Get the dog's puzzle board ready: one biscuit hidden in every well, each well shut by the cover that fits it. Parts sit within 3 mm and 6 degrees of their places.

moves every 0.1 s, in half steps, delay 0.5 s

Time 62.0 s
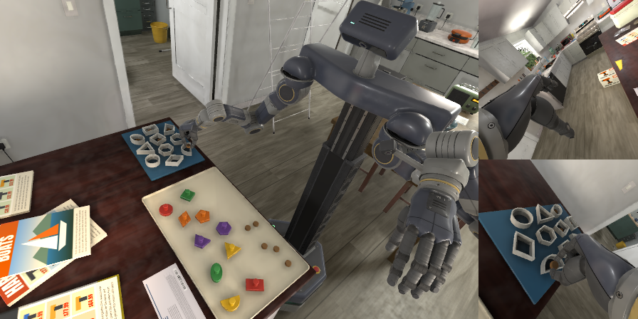C542 R460688479499600500413499549009t515528624i515560626m507544573r490540564l479539558e533678513 L575602305478591464547542577096t515512623i521394624m504394625r487393622l472396602e661614335

R501510504
R501502502
hold
hold
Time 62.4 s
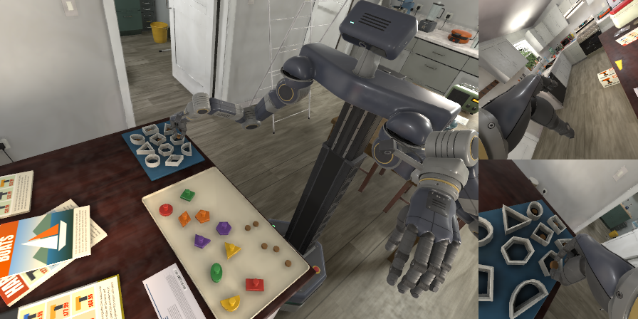C542 R448691495498600501418498558009t515528624i515560626m507544573r490540564l479539558e531674517 L575602305478591464547542577096t515512623i521394624m504394625r487393622l472396602e661614335

hold
hold
R503500497
hold
R503498500
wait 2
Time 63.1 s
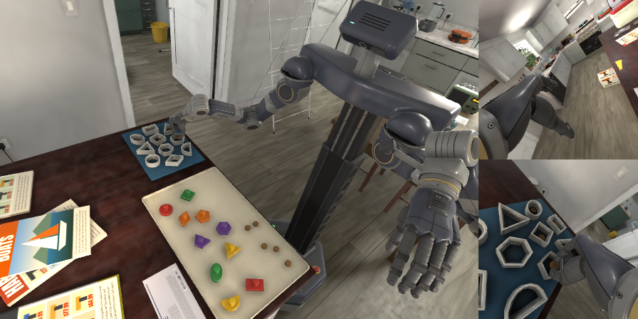C542 R448692496498600501418498558009t515528624i515560626m507544573r490540564l479539558e532675517 L575602305478591464547542577096t515512623i521394624m504394625r487393622l472396602e661614335

R500508503i500498499m500500499
R497516503t500501500i500499500
R500512503t500499500i500501500m500500501
Rt500497500i500502500m500500501
